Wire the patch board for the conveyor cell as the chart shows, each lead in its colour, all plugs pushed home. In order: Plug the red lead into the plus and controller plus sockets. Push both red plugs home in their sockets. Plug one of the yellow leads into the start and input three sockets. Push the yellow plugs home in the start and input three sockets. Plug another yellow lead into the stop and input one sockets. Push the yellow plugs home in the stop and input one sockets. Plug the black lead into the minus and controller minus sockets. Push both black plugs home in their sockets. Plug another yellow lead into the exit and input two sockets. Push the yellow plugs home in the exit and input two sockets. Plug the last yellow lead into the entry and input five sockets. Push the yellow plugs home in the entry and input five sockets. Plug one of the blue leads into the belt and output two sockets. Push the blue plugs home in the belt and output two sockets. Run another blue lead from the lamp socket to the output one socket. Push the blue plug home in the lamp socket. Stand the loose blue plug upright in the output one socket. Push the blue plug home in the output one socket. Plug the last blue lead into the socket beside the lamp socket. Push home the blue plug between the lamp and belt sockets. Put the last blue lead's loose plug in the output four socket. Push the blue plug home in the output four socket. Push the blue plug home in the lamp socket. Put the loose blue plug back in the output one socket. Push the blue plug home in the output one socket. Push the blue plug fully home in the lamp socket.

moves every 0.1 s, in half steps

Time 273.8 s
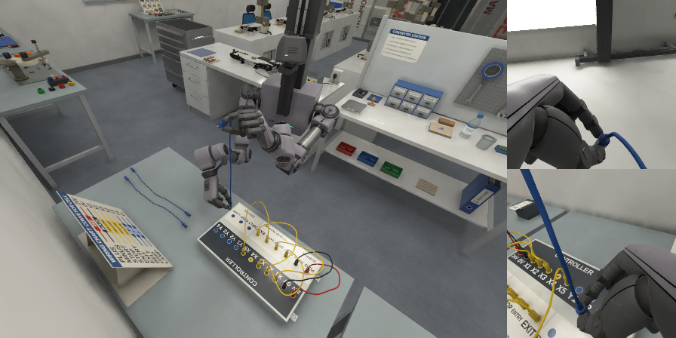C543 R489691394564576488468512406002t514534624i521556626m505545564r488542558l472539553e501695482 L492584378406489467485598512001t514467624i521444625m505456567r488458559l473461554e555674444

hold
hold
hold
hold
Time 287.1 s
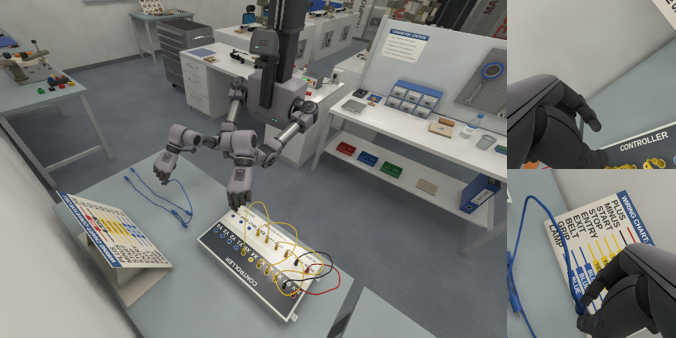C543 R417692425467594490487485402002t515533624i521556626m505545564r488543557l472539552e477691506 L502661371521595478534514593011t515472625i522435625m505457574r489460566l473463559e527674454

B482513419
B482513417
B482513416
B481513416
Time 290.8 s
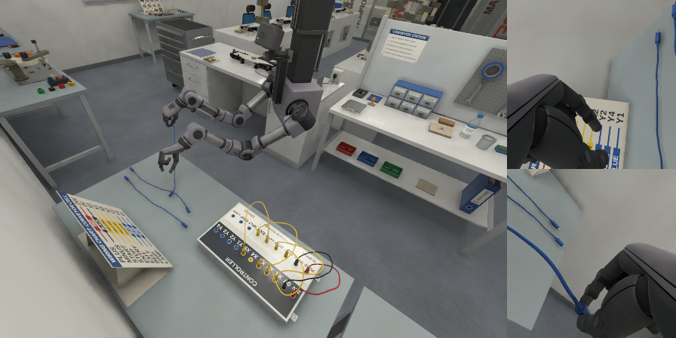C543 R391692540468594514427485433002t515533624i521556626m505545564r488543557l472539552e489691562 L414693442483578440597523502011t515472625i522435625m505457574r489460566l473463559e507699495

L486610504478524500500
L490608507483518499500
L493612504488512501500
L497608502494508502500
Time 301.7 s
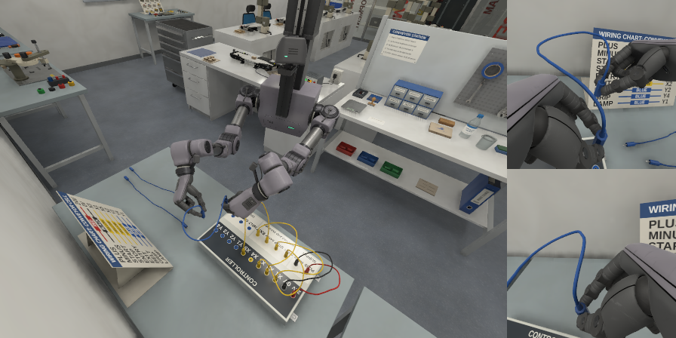C543 R469669367566566465441517421001t515534625i521556626m505545563r488543556l472540551e485671469 L492669378453572551560483578001t513465624i521442625m505456566r488458559l472461554e559671438

R563586508504470502500 L565588521499530496500r500499499
R563586508504470502500 L567588520499530496500t502492498i500508497r500499499l500500499
R562588509502470503500 L562588521497532495500t502490497i500509497m500499498r500499499
R558592512502470503500 L559594523497532495500t503487496i499512496r500499498l500499498
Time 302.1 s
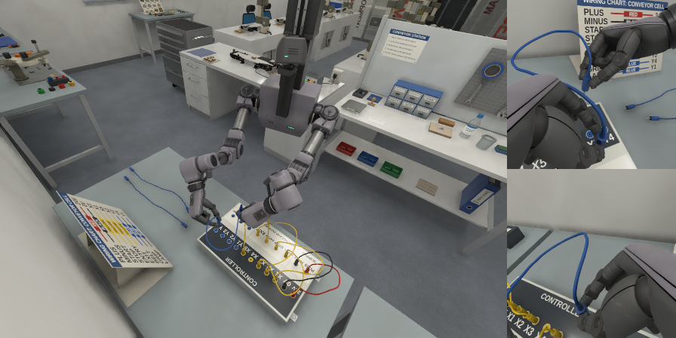C543 R480685369570568479457518412001t514534624i521555626m505545563r488543556l472540551e490679471 L504685382465574558573482566001t513465624i521443625m505456565r488458558l472461552e567684438

R547594509501476502500 L547596519499526496500t503486496i499513495
R533596507503482501500 L535600513501518497500t502491498i499509497
R518586502 L519588504499510498500t502493498i499507497
R507566500500498500500 L506568501t503491498i499508497r500501501l500500501
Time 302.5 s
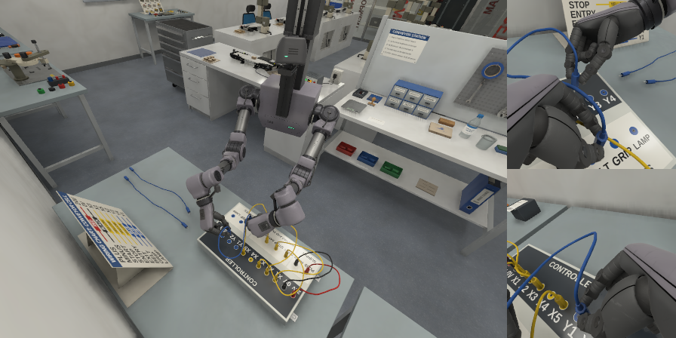C543 R490704371572569492471519406001t514534624i521555626m505545563r488543556l472540551e492684472 L514705386477575562582481554001t513465624i521443626m505455563r488457556l472460551e572692440

R500548500 L500548500t503489497i499510496
R497532499 L500534500t503492498i500508498
R499518498 L500518500m500500501
hold
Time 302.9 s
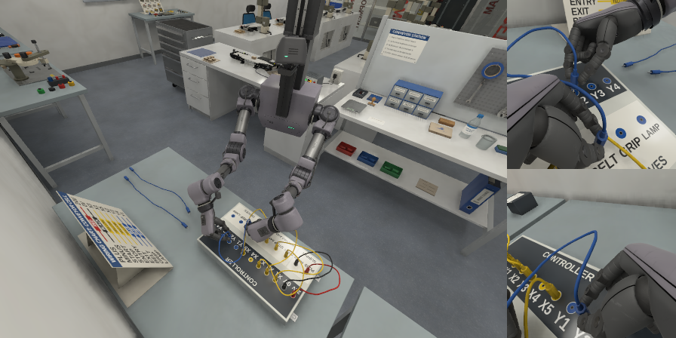C543 R490714371572569492471519406001t514534624i521555626m505545563r488543556l472540551e493686473 L514715386477575562583481553001t513465624i521442626m505455563r488458557l472460552e573695442

Lt502491498i499509497
hold
hold
hold
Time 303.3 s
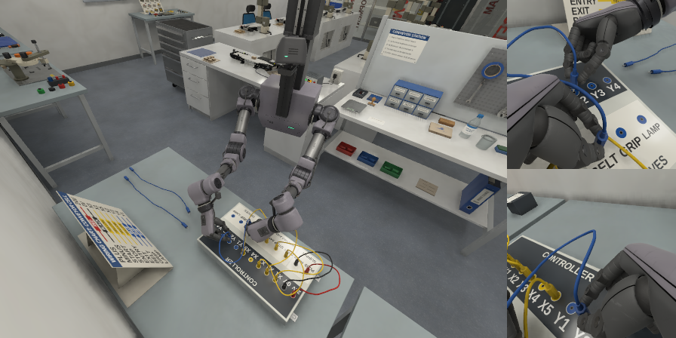C543 R490714371572569491471518406001t514534624i521555626m505545563r488543556l472540551e493686473 L514715386477576562582481553001t513464625i521442626m505455564r488458557l472460552e573695442

hold
hold
L498498501
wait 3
R498502501 L501502497
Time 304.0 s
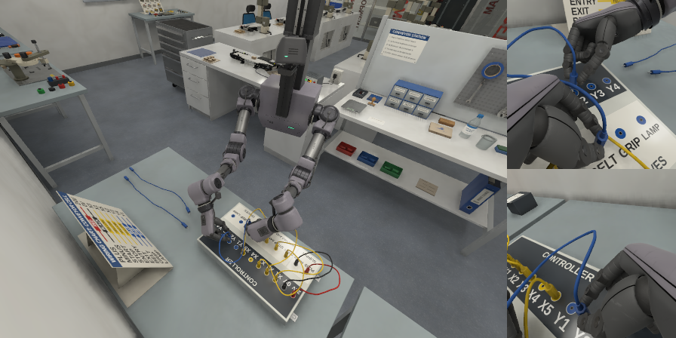C543 R490714371572569491471518406001t514534624i521555626m505545563r488543556l472540551e493686473 L514715386477576562582481553001t513464625i521442626m505455564r488458557l472460552e572695442

R496504501 L499504496
L499506496
R498504501 L501506497
R500508500 L500506500
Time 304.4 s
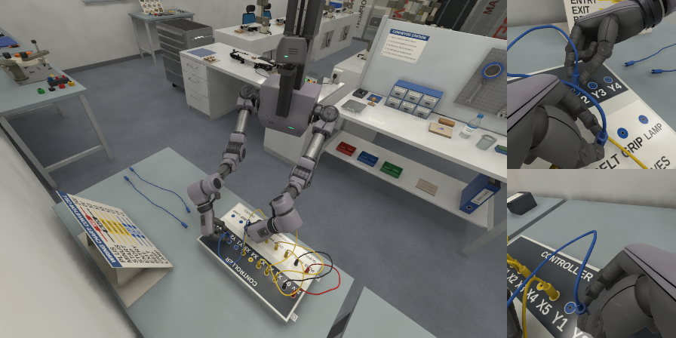C543 R489714371572569491471518406001t514534624i521555626m505545563r488543556l472540551e492686474 L514716386477575562582481553001t513464625i521442626m505455564r488458557l472460552e573694442

R500510500 L501508502
hold
hold
R501502502
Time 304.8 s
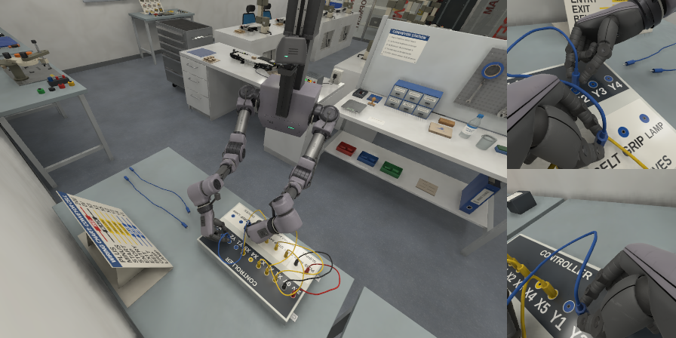C543 R489715371572569491471518406001t514534624i521555626m505545563r488543556l472540551e492686474 L514717386477575562582481553001t513464625i521442626m505455564r488458557l472460552e573695442

hold
hold
hold
R503504501 L501504502
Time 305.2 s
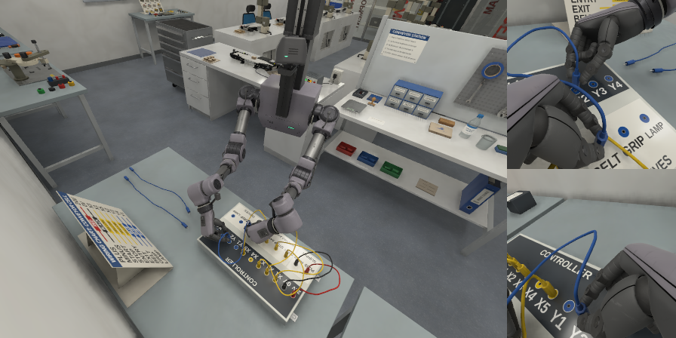C543 R489715371572569491471518406001t514534624i521555626m505545563r488543556l472540551e492686474 L514717386477575562582481553001t513464625i521442626m505455564r488458557l472460552e573695442

R503506501t505520493i498480491 L499506503t503489497i499511496
Rt505521493i498479490 L499508503t503488496i499512495m500500499
R501508502 L499508503t503486495i499514494r500499499l500500499
L502508503t503484495i499516494
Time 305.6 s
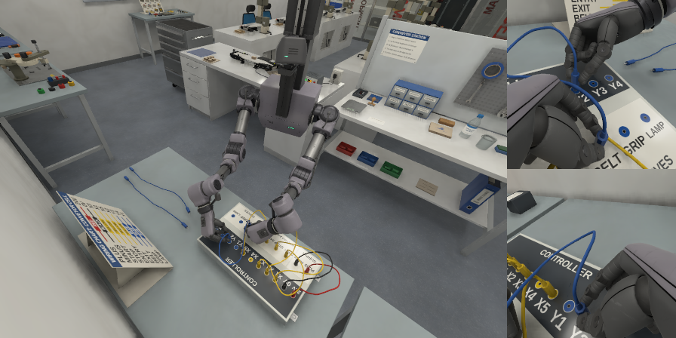C543 R489716371572569491471518406001t515534624i521555626m505545563r488543556l472540551e492686474 L514717386477576561582481553000t513465625i521443626m505455563r488457556l472460551e573695442

R501510504 L502510503t503482494i498517493
R501510504 L501510504t503480493i498519492
R502510503 L501510504t504478492i498521491
hold
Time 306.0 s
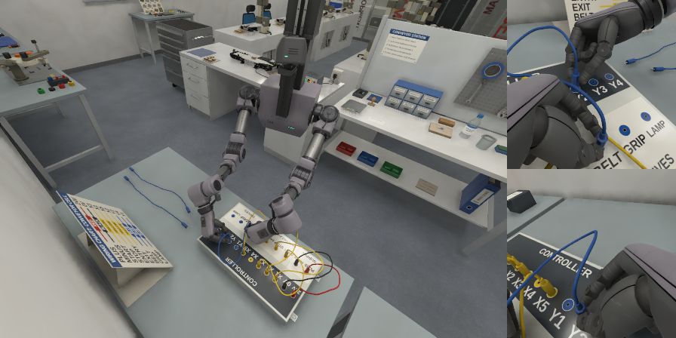C543 R489717371572569491471518406001t515534624i521555626m505545563r488543556l472540551e492687474 L514718386477576561582481553000t512464624i521444626m505455563r488457556l472460551e573695442

hold
R501504502 L501504504t505478492
R501502502 L499500503
R501500502
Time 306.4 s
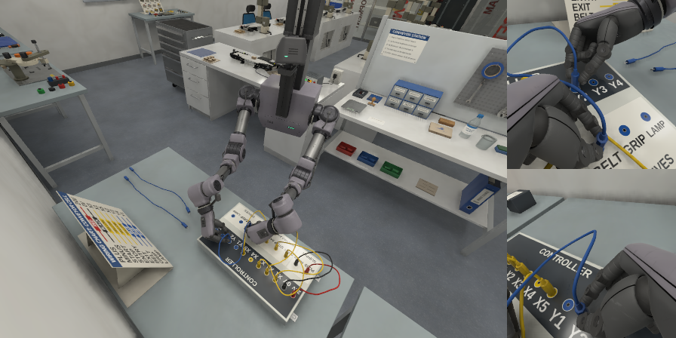C543 R489717371572569491471518406001t515534624i521555626m505545563r488543556l472540551e492687474 L514718386477576561582481553000t511464624i521445626m505455563r488457556l472460551e573695442

hold
Lt506480493i499519492
Lt506478492i498521490
Rt503516495i499484493 Li499520490
Rt501505499i500494498 Lt505485495i499514494m500501502r500501502l500501502
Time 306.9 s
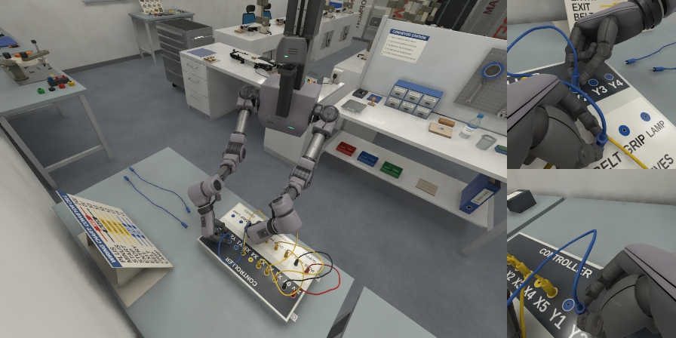C543 R489717371572569491471518406001t515534624i521555626m505545563r488543556l472540551e492687474 L514718386477576562582481553000t511464624i521445626m505455563r488457556l472460551e573695442

Rt500499500i500501500 Lt504497498i500501498m500500506r500503506l500501504
Lt504506500i501493500m500502508r500501507l501503506
Ri500501500 Lt504507500i501492500m500501508r500502507l501502506
Rt501500500 Lt503507500i501493500r500501505
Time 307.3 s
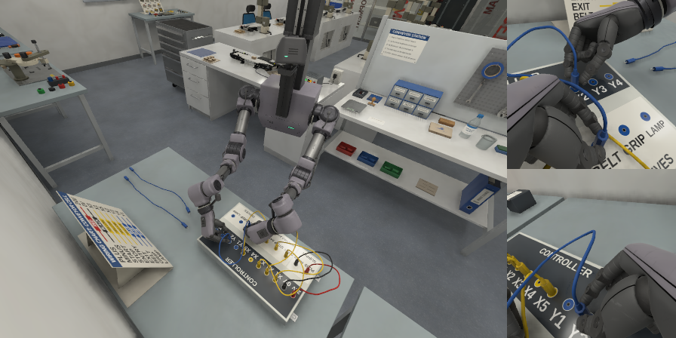C543 R489717371572569491471518406004t514532625i521557626m505545563r488543556l472540551e492687474 L514718386477575562582481553005t515468624i522439625m505457571r489459563l473463557e573695442

Rt500497500i500503500 Lt500503500i500497500m500500503l500500503
Rt501494499i501508499m500499503r500499503l500499502
Rm500499507r500498506l500499504 Lt499499500i500501500
Rt500498500i500504500m500498507r500497507l500499504
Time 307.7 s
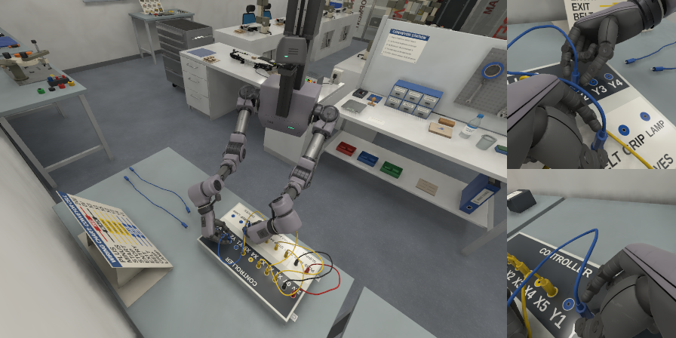C543 R490717371572569491471518406010t515528624i522562626m505544565r488542558l472540552e492687474 L514718386477575562582481553010t515472624i522436625m505457574r489460566l473463560e573695442

Rt500502500m500500506r500499506l500499505
Ri500499500m500500504r500500504l500499504
Rt500502500m500501503l500499504 L500498500
R501496502 L501492502
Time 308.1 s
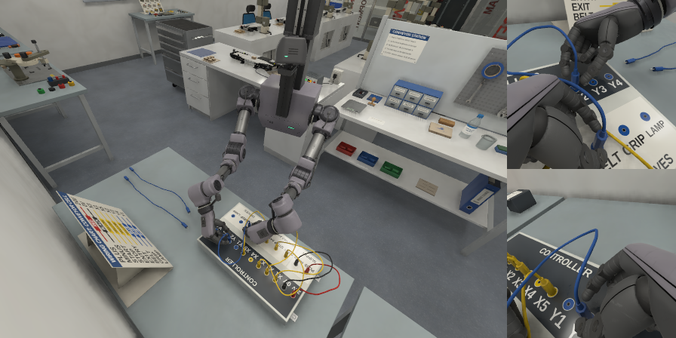C543 R490717371572569491471518406010t515529624i522564625m505543573r489540565l473538558e492687474 L514718386477575562582481553009t515471624i522436625m505457574r489460566l473463560e573695442

R501494502m500500501r500500501 L499486503
Rm500500501
R501500502 L498496501
hold
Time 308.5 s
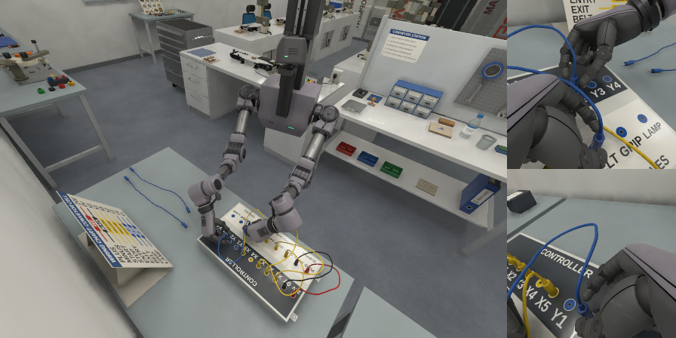C543 R490716371572569491471518406010t515529624i522564625m505544574r489540566l473538559e493687474 L514716386477576561582481553009t515471624i522436625m505457574r489460566l473463560e572695442

hold
hold
hold
R502490499 L497490499
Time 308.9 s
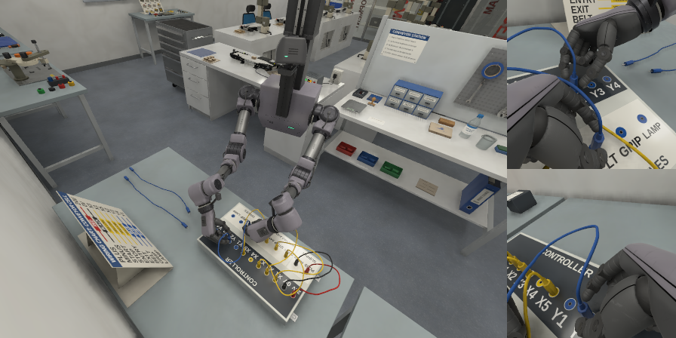C543 R490716372572569491471518406010t515529624i522564625m505544574r489540566l473538559e493687474 L514716386477575562582481553009t515471624i522436625m505457574r489460566l473463560e572695442

R503480498t500501500i500499500 L494480499t500499500i500501500
R502482496t500505500i500496500 L494482499t500496500i499504500
hold
Rt500504500i500496500 L500498500t500496500i499504500
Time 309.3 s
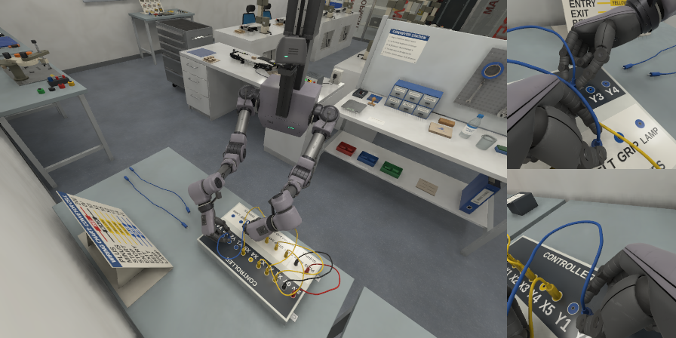C543 R490713371572569491471518406004t515533624i522560625m505544574r489540566l473538559e493686473 L513713386477576562582481553004t515467624i522440625m505457574r489460566l473463560e572694442

Rt500504500i500496500 Lt500496500i499505500
Rt500504500i500496500
Rt500504500i500495500 Lt500496500i499505500
Rt500499500i500495500 Lt500501500i499505500
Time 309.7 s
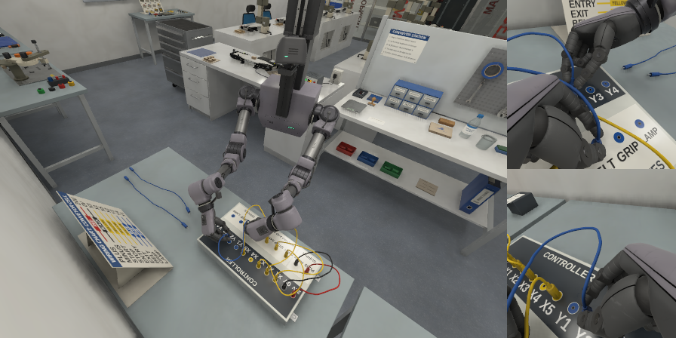C543 R490713371572569491471518406000t515536625i521557626m505544574r489540566l473538559e493686473 L513713386477575562582481553000t515465624i521445626m505457574r489460566l473463560e572694442

Ri500495500 Li499505500
R500500500t500504499i500497499 Li499506499
Rt500510497i499493496m500500498r500500498l500500499 Lt500499500i500504499
Rt501516495i499489494m500500497r500500497l500500497 Lt501493499i500506498m500500499l500500499
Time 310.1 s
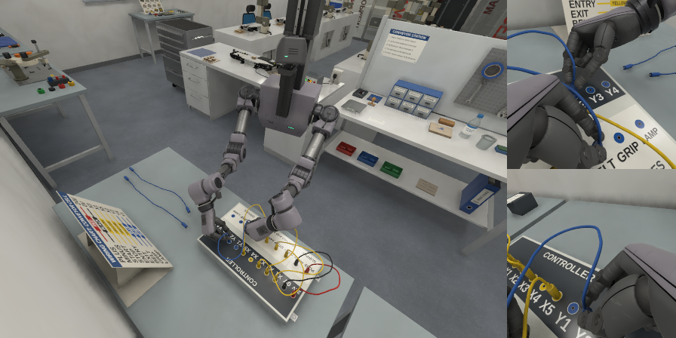C543 R490713371572569491471518406000t515537624i521553625m505544573r489540565l473538559e493686473 L513713386477576562582481553000t515468625i521450626m505457574r489460566l473463560e572694442

Rt501513496i499489495m500500497 Lt501489497i499509496m500500497r500500497l500500497
Rt501508498i499494498m500500497r500500497 Lt501488497i499509497
Rt501506499i500496499m500500497r500500497l500500498 L500502500i499507497m500500497r500500497l500500497
R499506503t501506498m500500497l500500498 L502506503m500500497r500500497l500500498
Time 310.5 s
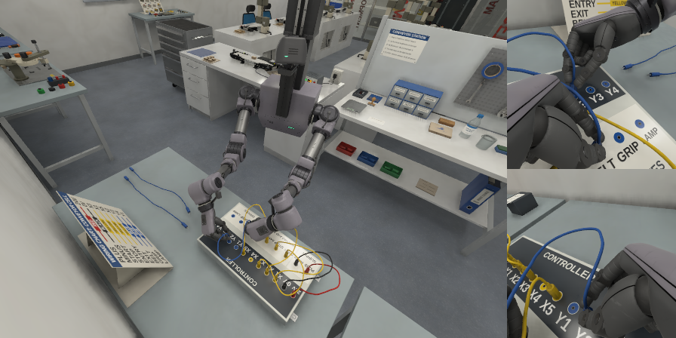C543 R490713371572569491471518406000t515538624i521554625m505544569r489540561l473538556e493686473 L513713386477576562582481553000t514466625i521450625m505457571r489460563l473463556e572694442

R501512504i499494498m500500497r500500497l500500498 L503512505i499508497m500500497l500500498
R501516504t501508497i499492497m500500497l500501498 L503516505t501488497i499510496m500500497r500500497l500500498
R502518506t501510497i499491496m500500497r500501497l500501498 L503520505t502487496i499512495m500500497r500499497l500500498
R503520508t500512497i499490496m500500497l500501498 L504522507502500499500t502485496i499513495m500500497l500499498
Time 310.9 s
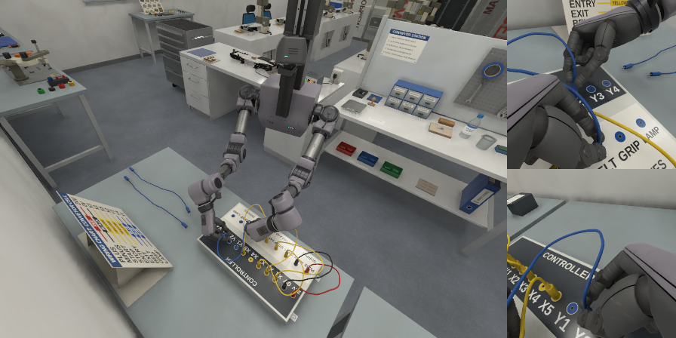C543 R490714371572569491471518406000t516537624i521553625m505544566r488541558l473539553e493687474 L513714386477576561583482553000t515466625i521451625m505457567r489460559l473463554e572695442

R504522509t500513496i499489496r500501498l500501498 L507522510t502483495i499514494m500500497r500499498l500499498
R506522508t500515495i499488495m500501498r500501499 L506524513t501482494i499515493r500499498
R506522508r500501499l500501499 L503524512i499516493m500499498l500499499
R504522507i499488494r500501499l500501499 L502524511t502481494r500499499l500499499
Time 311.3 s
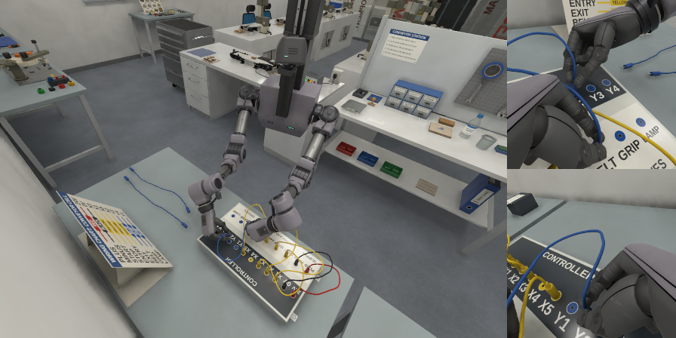C543 R490714371572569491471518406000t516537624i521552625m505545563r488542556l472540551e493688474 L513715386477575562582481553000t515466625i521451625m505456564r488458557l473461552e572695442

Rt500516495 L501522509m500499499r500499499
R502520506 L502516506t502481494m500499499l500499499
L503516505
R500512507
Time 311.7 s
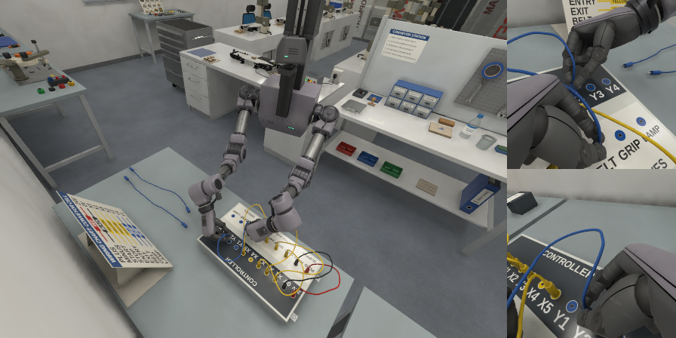C543 R490715371572569491471518406000t516537625i521552625m505545563r488543556l472540551e493687474 L513715386477575562583481553000t515466625i521451625m505455563r488457556l472460551e572695442

L507514507
R500512507
R500512507
hold
hold
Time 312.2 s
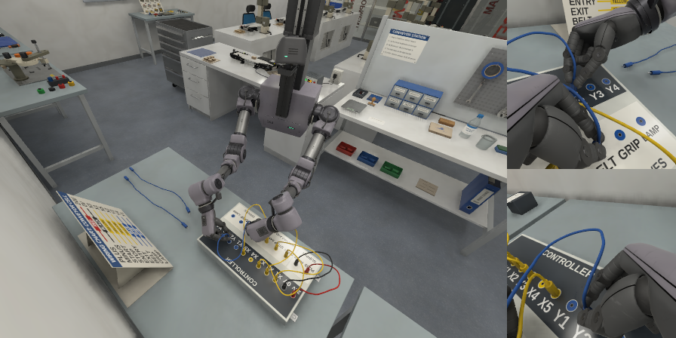C543 R490715371572569491471518406000t516538625i521553625m505545563r488543556l472540551e493688474 L513715386477575562582481553000t515465625i521451625m505455563r488457556l472460551e572695442

R500506507t500514495i499488495 L506508506t502483495i499514494m500500501
R500500507t500506497i500496498m500499503r500499503l500499503 L506502506t501490497i500504498m500501504r500501503l500501503
R499498506t500496499i501507500m500500506r500498508l500499504 L506500506t501501499i501488502m500500507r500501506l500501505
R496498505t500490500i501511500m500498508r500499507l501497506 L507498503t501507500i502482502m500501509r500502509l501502508
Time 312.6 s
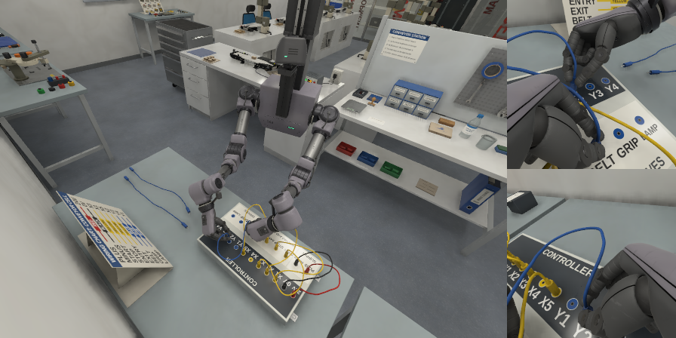C543 R490715372572569491471518406000t515537623i521557625m505544567r489541561l472539554e493688474 L514715387477575562582481553000t515465624i521446626m505456568r488459560l473461555e572695442

R489492505t500489501i501511501m500499508r500499506l501498506 L511494498t501508500i502481501m500501508r500502507
R482484509r500499504l500499504 L514486493i502484498
R467470515499500503500t500497500i500502500m500501503l500500502 L523472484497500499500i500497497
R454460521502502506500l500500501 L533458478494498499500i500503499
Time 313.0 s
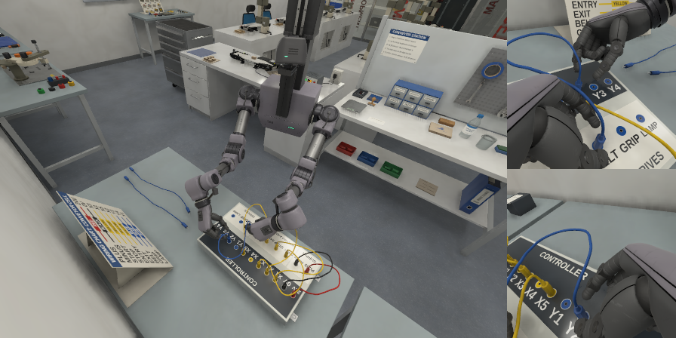C543 R485710375571570491470518406012t515528624i522566625m505543574r489540566l473538559e491689475 L518711385478576561582481554013t515472624i522431625m505457574r489460566l473462559e574694441

R445450525506506516500t500501500i500499500 L542448472486494493500i500505500
R441442527508510526500 L544442468478492488500
R441438530511512534500 L544440466471492486500
R442440532512512535500 L543440464471492486500t500499500i500501500
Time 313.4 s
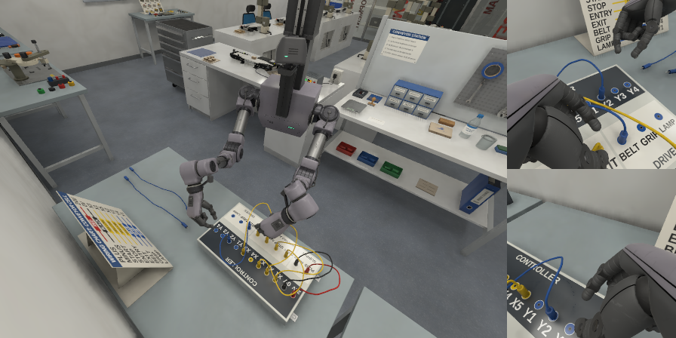C543 R474700380559580490462517409011t515528624i522565626m505544574r489540566l473537559e489687475 L526701379480585549578484560012t515473624i522435626m505457574r489460566l473462559e576692438

R445440530510512537500 L540440463471492486500
R444440528510512537500 L539440462470492484500
R447442528512514535500 L537444461470492484500
R447442528512514535500 L533444459471492486500
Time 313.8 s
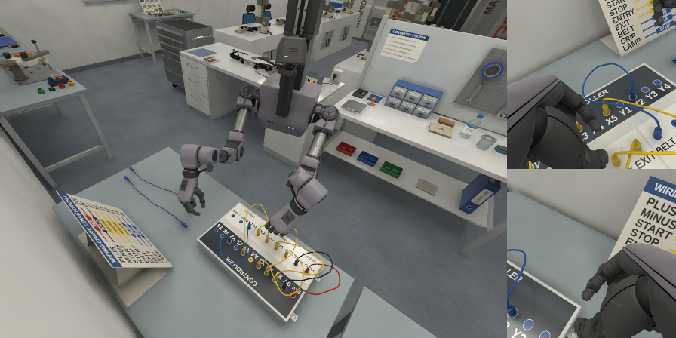C543 R462689386536593492450512414011t515528624i522565626m505544574r489540566l473537559e489682472 L534689370487595529573489568011t515472624i522435626m505457574r489460566l473462559e575687435

R451442528510512537500 L530444458469490487500
R455444526510512537500 L529446457468490485500
R457444526512514535500 L526444456468490485500
R458446523512514535500 L524448457470492484500
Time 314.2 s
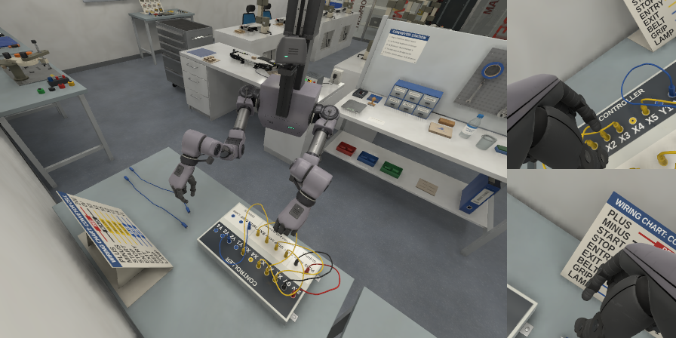C543 R451677392512599496440504420011t515528624i522565626m505544574r489540566l473537559e491677470 L540678360495600507567498574011t515472624i522435626m505457574r489460566l473462559e573681433

R460448522512512535500 L520448455470492484500
R462450523512512535500 L518450454471490486500
R467452522510514537500 L514452457471490486500
R472454519510514537500 L512454456469490487500
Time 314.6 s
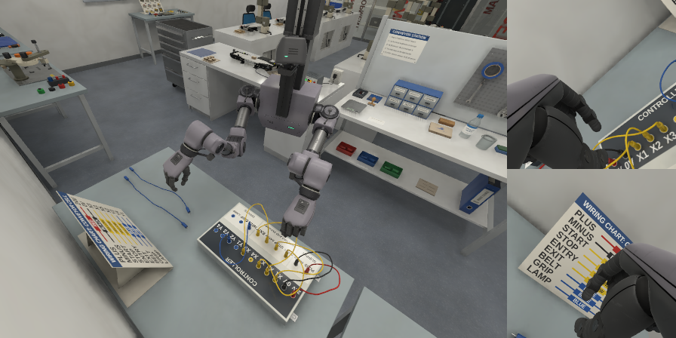C543 R442667397487599504432494427011t515528624i522565626m505544574r489540566l473537559e492672468 L545667350506599487563507578011t515472624i522435626m505457574r489460566l473462559e571674431

R480464513510510529500 L504464463474492486500
R488474508507508522500 L501476473479494490500
R495488503503504512500 L498488487
R499496503
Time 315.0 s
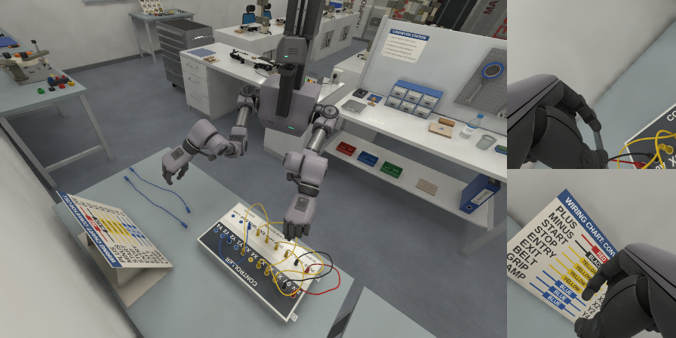C543 R439661399472595510430486430011t515528624i522565626m505544574r489540566l473537559e494670467 L546661344513595473560514579011t515472624i522435626m505457574r489460566l473462559e568672432

L500500500
hold
hold
L500500500 B499495499
B496487497
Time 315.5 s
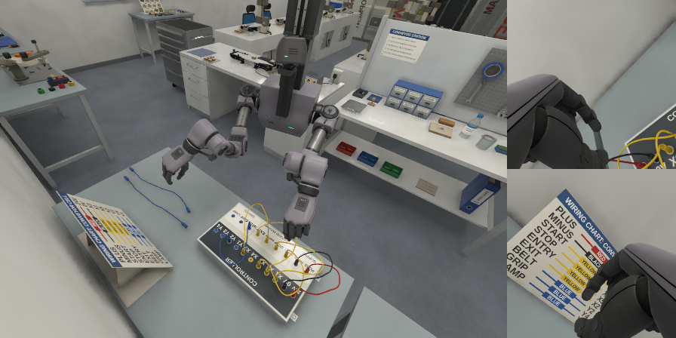C543 R438661399472595510430486430011t515528624i522565626m505544574r489540566l473537559e494670467 L545661344513595473560514579011t515472624i522435626m505457574r489460566l473462559e568672432

B494476494
B491466492
B489457490
B487450489
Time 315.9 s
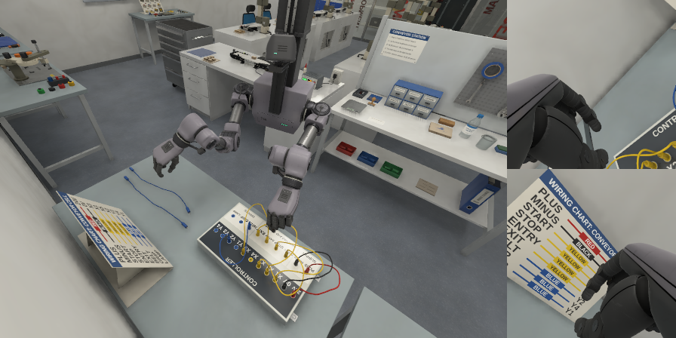C543 R425661410472595510428486432011t515528624i522565626m505544574r489540566l473537559e482670477 L531661353513595473562514577011t515472624i522435626m505457574r489460566l473462559e555672440

B485444488
B483438486
B482434485
B482431484
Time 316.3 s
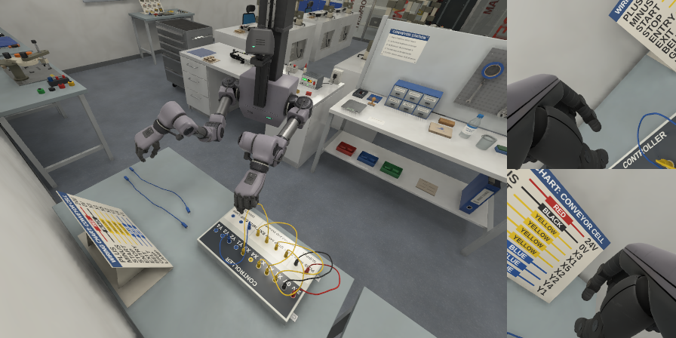C543 R404661429472595511426486434011t515528624i522565626m505544574r489540566l473537559e460670496 L508661368512595472564514575011t515472624i522435626m505457574r489460566l473462559e532672457

B481429484
B482431484
R502502499 B482433485
B483435485
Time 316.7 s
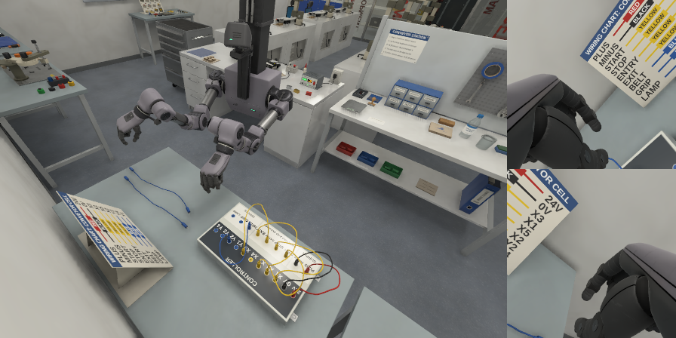C543 R376661455473595512423486438011t515528624i522565626m505544574r489540566l473537559e435670520 L477661389511595472568514572011t515472624i522435626m505457574r489460566l473462559e505672477

B484441487
B486447488
B487454490
B490461491
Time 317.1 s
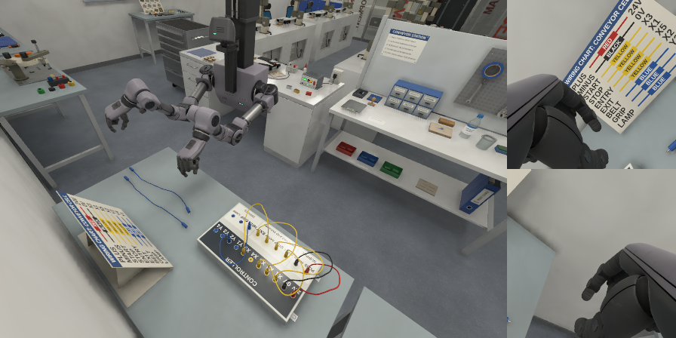C543 R354661478473595513421486440011t515528624i522565626m505544574r489540566l473537559e417670539 L452661408510595472570514570011t515472624i522435626m505457574r489460566l473462559e485672494

B492470493
B495480495
B497490498
hold
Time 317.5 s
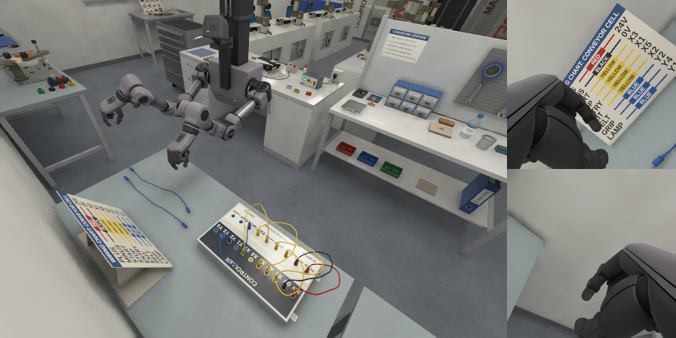C543 R343661489473595514420486442011t515528624i522565626m505544574r489540566l473537559e409670547 L440661418509595471572514569011t515472624i522435626m505457574r489460566l473462559e477672501

hold
hold
hold
hold
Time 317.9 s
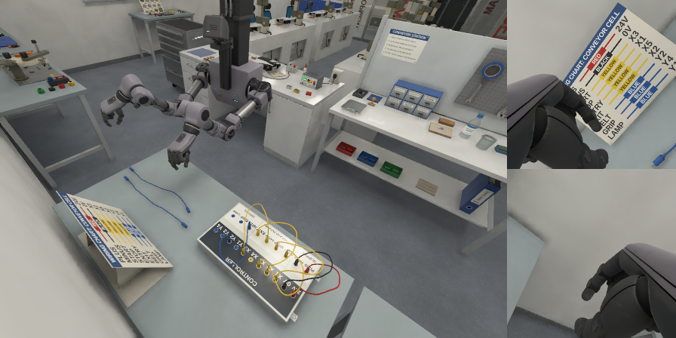C543 R344661489473595514420486442011t515528624i522565626m505544574r489540566l473537559e409670547 L441661418509595471571514569011t515472624i522435626m505457574r489460566l473462559e477672501

hold
hold
R501522497506500506500 L498522501492500496500
R501548494512498514500 L496548501484500491500
